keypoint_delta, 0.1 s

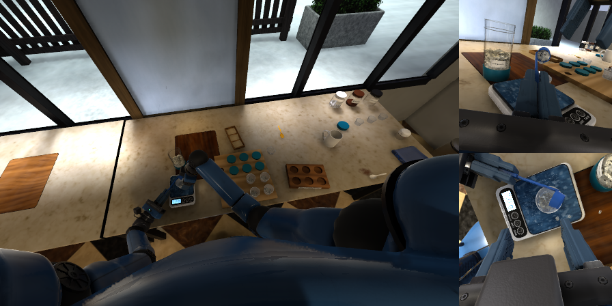R -214 763 329, -42 91 0, -1 0 100, 66. L -322 832 293, 52 -9 85, 85 -2 -52, 6. Base. Head -10 57. Camera 922, 0 84 54, 100 0 0

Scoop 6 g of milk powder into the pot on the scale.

R500500500 L499496500496506503506506497 B500500500 E500500
